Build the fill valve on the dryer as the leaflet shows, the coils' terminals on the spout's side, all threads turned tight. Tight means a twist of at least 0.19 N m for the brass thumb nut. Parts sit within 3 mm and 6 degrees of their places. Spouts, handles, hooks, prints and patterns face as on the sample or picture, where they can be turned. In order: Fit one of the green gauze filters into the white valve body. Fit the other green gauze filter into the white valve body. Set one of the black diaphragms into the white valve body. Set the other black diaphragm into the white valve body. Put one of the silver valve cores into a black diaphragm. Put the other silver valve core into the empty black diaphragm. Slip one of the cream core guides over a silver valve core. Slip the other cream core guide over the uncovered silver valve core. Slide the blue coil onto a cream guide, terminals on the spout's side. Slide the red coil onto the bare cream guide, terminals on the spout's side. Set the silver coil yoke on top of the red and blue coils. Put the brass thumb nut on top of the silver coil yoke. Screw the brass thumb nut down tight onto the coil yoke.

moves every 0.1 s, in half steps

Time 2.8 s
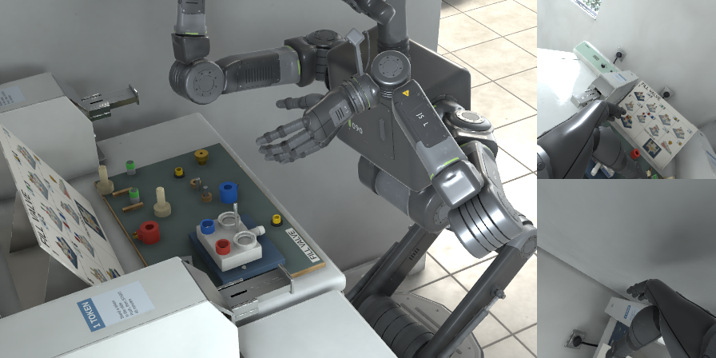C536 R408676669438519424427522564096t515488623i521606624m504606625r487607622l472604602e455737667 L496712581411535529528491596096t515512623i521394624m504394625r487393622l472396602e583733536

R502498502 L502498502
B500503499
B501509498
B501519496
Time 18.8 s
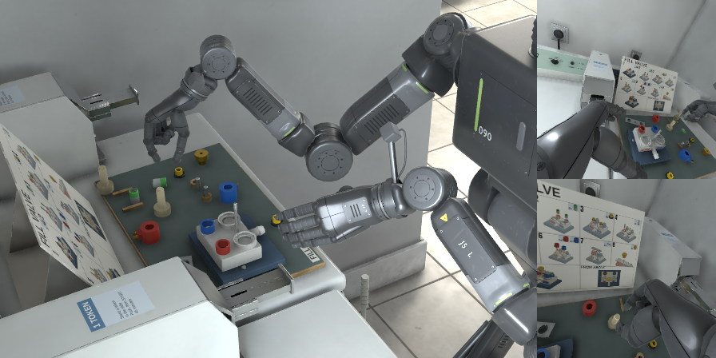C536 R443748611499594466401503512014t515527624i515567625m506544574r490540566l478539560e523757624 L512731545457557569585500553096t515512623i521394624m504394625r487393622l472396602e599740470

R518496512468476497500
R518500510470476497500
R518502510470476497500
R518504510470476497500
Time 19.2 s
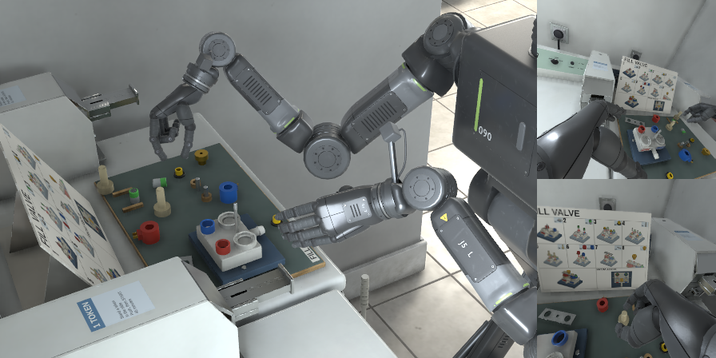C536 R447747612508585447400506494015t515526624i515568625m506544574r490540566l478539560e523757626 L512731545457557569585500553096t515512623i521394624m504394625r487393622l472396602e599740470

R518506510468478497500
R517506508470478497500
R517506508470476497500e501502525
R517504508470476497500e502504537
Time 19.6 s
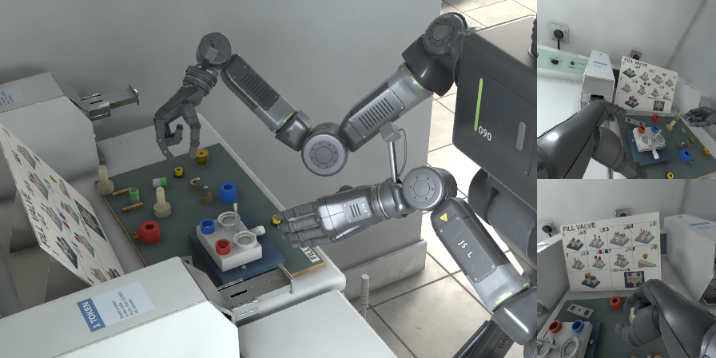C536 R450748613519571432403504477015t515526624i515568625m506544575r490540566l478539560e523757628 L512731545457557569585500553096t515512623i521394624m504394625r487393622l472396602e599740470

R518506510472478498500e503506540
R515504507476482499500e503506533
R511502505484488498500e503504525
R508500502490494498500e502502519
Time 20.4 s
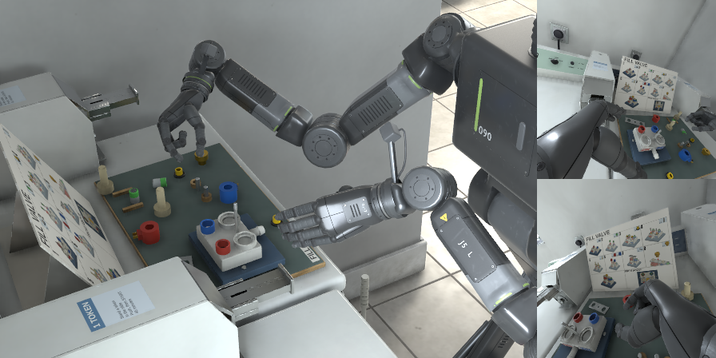C536 R453749615531557424407500462015t515526624i515568625m506544574r490540566l478539560e524759638 L512731545457557569585500553096t515512623i521394624m504394625r487393622l472396602e599740470

Re506504520
hold
hold
hold
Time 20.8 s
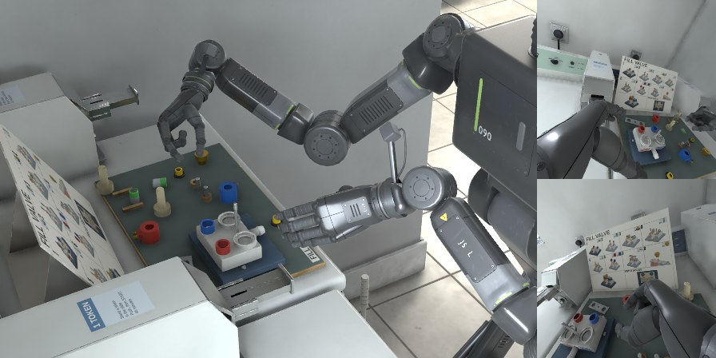C536 R453749615531557424407500462015t515526624i515568625m506544575r490540566l478539560e525759640 L512731545457557569585500553096t515512623i521394624m504394625r487393622l472396602e599740470

R502500500503498505500t500499500i500501500e502500511
R499502504506494510500e501498523
R498504508509488516500e501494533
R496506509511484523500e497492530
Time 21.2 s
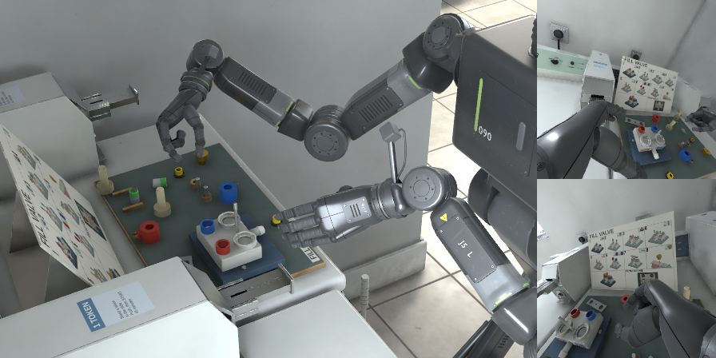C536 R453751616531563429410495457016t515525624i515568625m506544574r490540566l478539560e525759644 L512731545457557569585500553096t515512623i521394624m504394625r487393622l472396602e599740470

R495508511514482528500
R494510509516480528500
R494508509516480528500
R496508509516480528500
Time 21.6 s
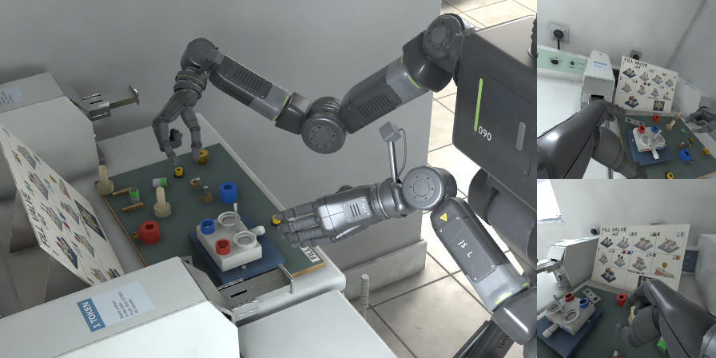C536 R451754619526576440419483444016t515525624i515568625m506544574r490540566l478539560e524756648 L512731545457557569585500553096t515512623i521394624m504394625r487393622l472396602e599740470

R495508511516480530500
R495510511514480530500
R495510511514480528500
R497510512516480528500
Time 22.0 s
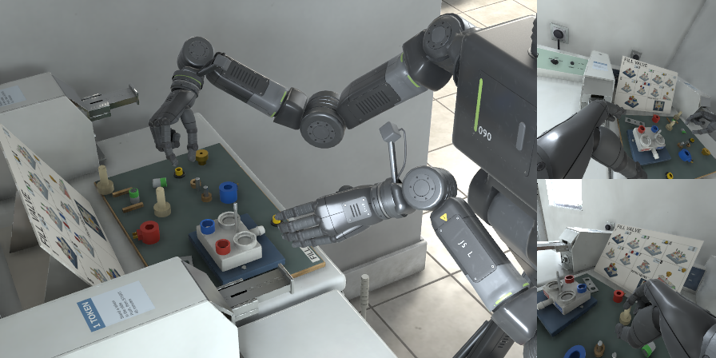C536 R449757621518586452433475431016t515525624i515568625m506544574r490540566l478539560e523755651 L512731545457557569585500553096t515512623i521394624m504394625r487393622l472396602e599740470

R495510511516480530500
R495512511516480530500
R498512510516480528500
R498510510516480528500
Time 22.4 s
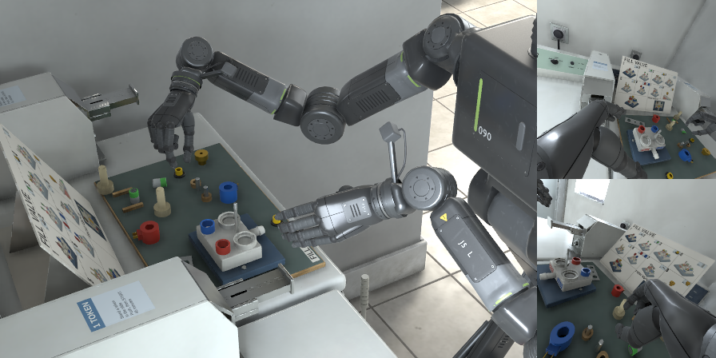C536 R447760624505593464449472419016t515525624i515568625m506544574r490540566l478539560e523754654 L512731545457557569585500553096t515512623i521394624m504394625r487393622l472396602e599740470

R497510512516480528500
R497510512516480528500
R497512512516480528500
R497512512516480530500
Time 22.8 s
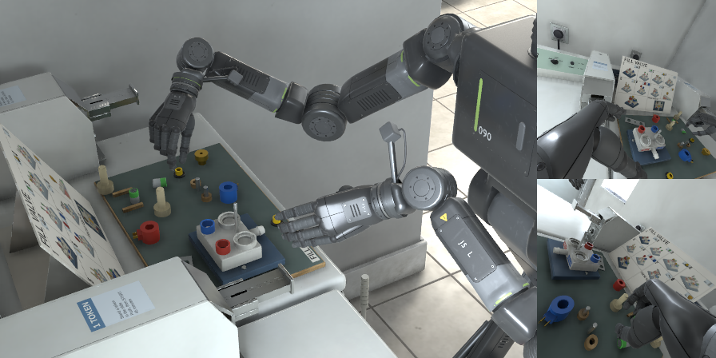C536 R445763627490596475467473410016t515525624i515568625m506544574r490540566l478539560e524754656 L512731545457557569585500553096t515512623i521394624m504394625r487393622l472396602e599740470

R497512512514480530500
R497512512514480528500
R497512512516480528500
R497514512516480528500
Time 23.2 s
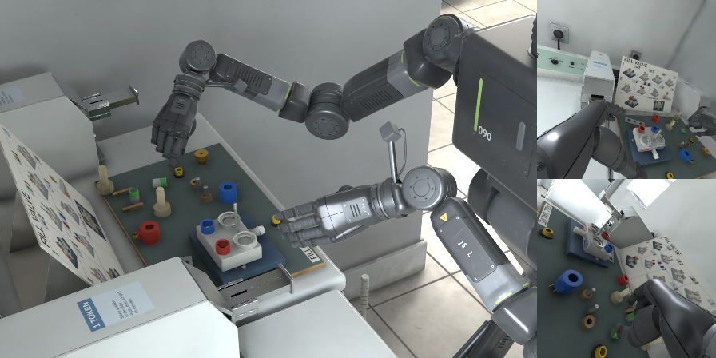C536 R444766630474595483485479403016t515525624i515568625m506544574r490540566l478539560e526755659 L512731545457557569585500553096t515512623i521394624m504394625r487393622l472396602e599740470

R497514512516480528500
R497512512516480528500
R497512512516480530500
R497512512516480530500
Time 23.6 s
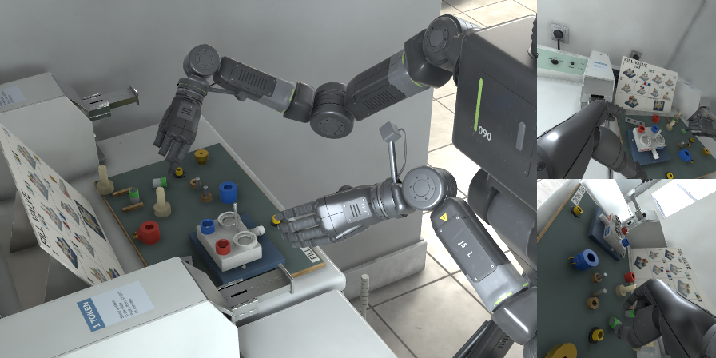C536 R442769633457589488503488401016t515525624i515568625m506544574r490540566l478539560e528756662 L512731545457557569585500553096t515512623i521394624m504394625r487393622l472396602e599740470

R497514512515480526500
R497512512513482523500
R498510508510486519500
R499504506507492514500
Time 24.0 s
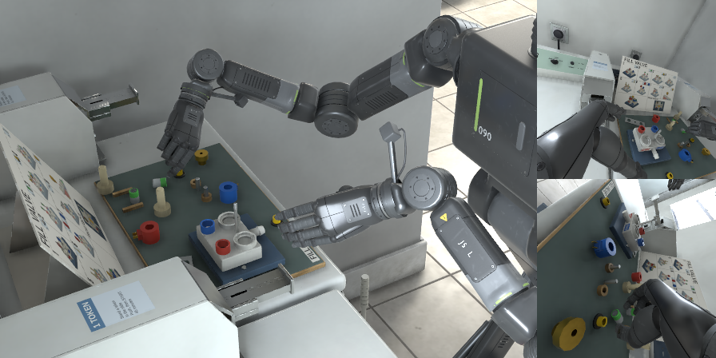C536 R440771635445583490515498401016t515525624i515568625m506544574r490540566l478539560e531757664 L512731545457557569585500553096t515512623i521394624m504394625r487393622l472396602e599740470

R502500502
R504498501502498502500
hold
hold
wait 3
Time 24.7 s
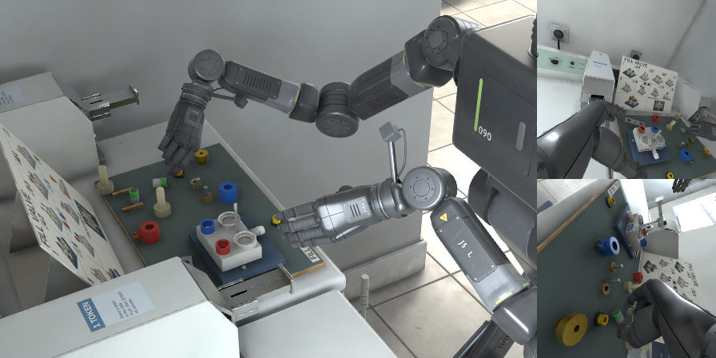C536 R440772636444582490516500401016t515525624i515568625m506544574r490540566l478539560e531757664 L512731545457557569585500553096t515512623i521394624m504394625r487393622l472396602e599740470

R498506491
R495516485
R492526480
R490528481
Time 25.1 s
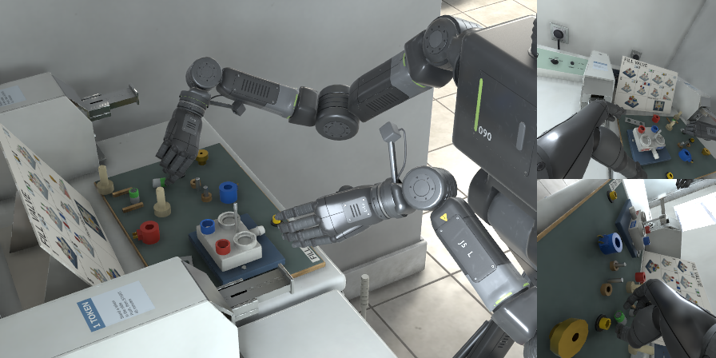C536 R439776633444582490516500401016t515525624i515568625m506544574r490540566l478539560e531758663 L512731545457557569585500553096t515512623i521394624m504394625r487393622l472396602e599740470

R490524488
R493514494
R497506497
hold
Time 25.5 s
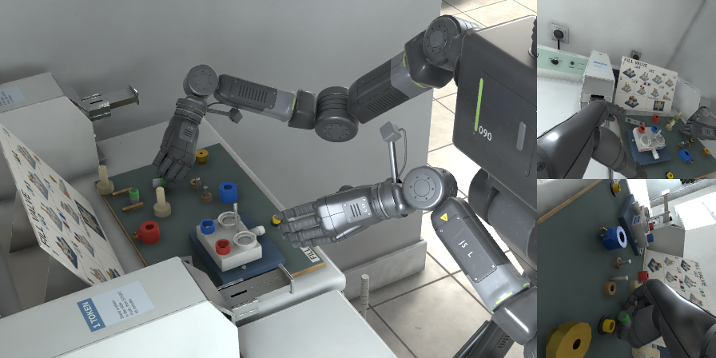C536 R437779632443582490516500401016t515525624i515568625m506544574r490540566l478539560e530758661 L512731545457557569585500553096t515512623i521394624m504394625r487393622l472396602e599740470

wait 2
Rt500502500i499498500
Rt500504500i500496500
hold
Rt501504500i501495500
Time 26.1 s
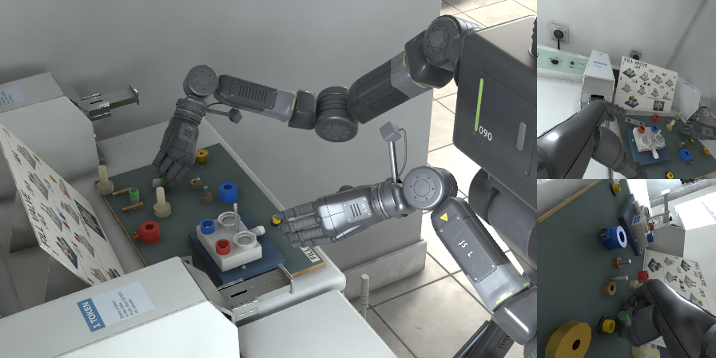C536 R437779632443582490517500401012t514528624i515566626m506544574r490540566l478539560e530758661 L512731545457557569585500553096t515512623i521394624m504394625r487393622l472396602e599740470

Rt501504500i501494500
hold
Rt500503500i501493499
Rt500503500i501492499
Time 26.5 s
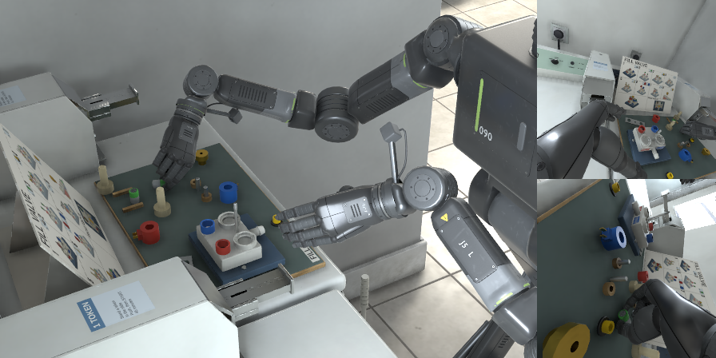C536 R437778631443582490517499401008t515531624i515564626m506544574r490540566l478539560e530758661 L512731545457557569585500553096t515512623i521394624m504394625r487393622l472396602e599740470

Rt500503500
Rt500501500i500496499
Rt500506498i501491497m500500498r500500499l501500499
Rt501510497i502487496m500500497r500500497l501500497
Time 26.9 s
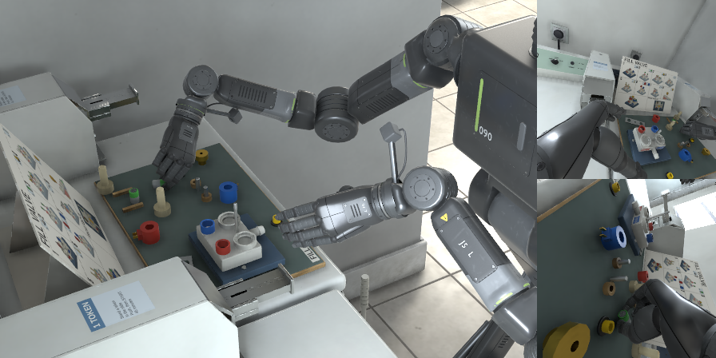C536 R437778631443582490517499401006t515532624i515562626m506544574r490540565l479539559e530758661 L512731545457557569585500553096t515512623i521394624m504394625r487393622l472396602e599740470

R502500502t501512496i502485495
R502490502500502498500i502485495m500500497r500500497l501500497e495498493
R502480502499504496500m500500497r500500497l501501497
R500478500494508490500t501510497i502488496m500500497
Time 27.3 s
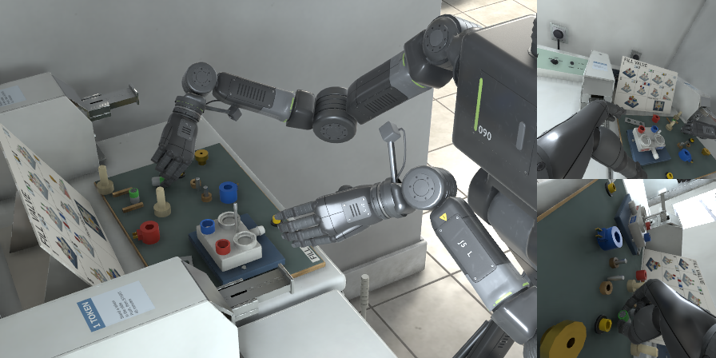C536 R437777632445583490515498401005t515532624i515561625m507544570r490540561l479540555e530758660 L511731545457557569585500553096t515512623i521394624m504394625r487393622l472396602e599740470

R502484498489514483500t501507498i501493498m500500497r500500497l500500498
R500488498486518480500t501506499i501494499m500500497r500500497l500500498
R500490498484520478500m500500497r500501498
R500490500483522476500l500501499
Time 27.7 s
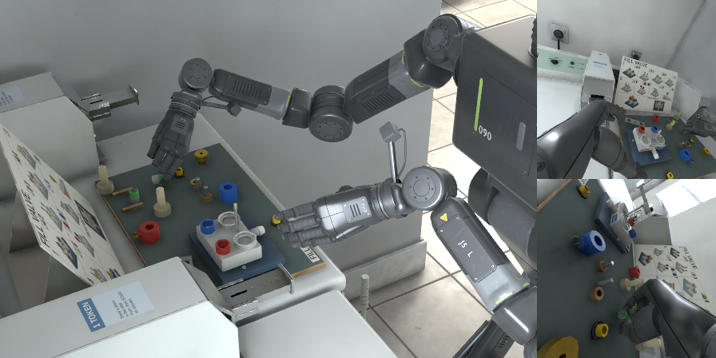C536 R437775632456589488501487401006t515532624i516561626m507544566r491541559l479540553e527756659 L512731545457557569585500553096t515512623i521394624m504394625r487393622l472396602e599740470

R500490500481522475500r499502500
R500492502481522475500
R498490500481524473500
R498490500483524474500
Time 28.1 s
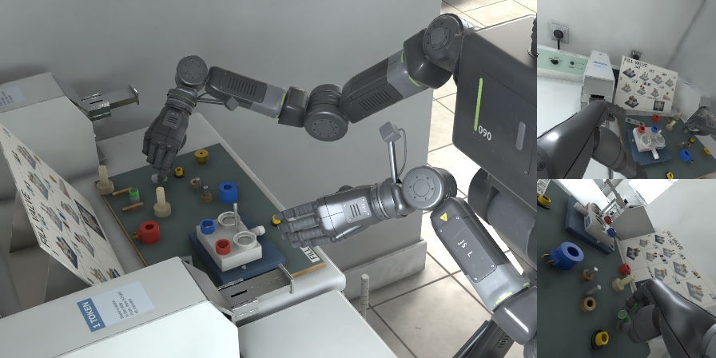C536 R437774632471594481481475405006t515532624i516561626m507544566r490542559l479540553e525754657 L512731545457557569585500553096t515512623i521394624m504394625r487393622l472396602e599740470

R500492500483522474500
R500492502481522475500
R500490502481524475500
R500492500481524475500
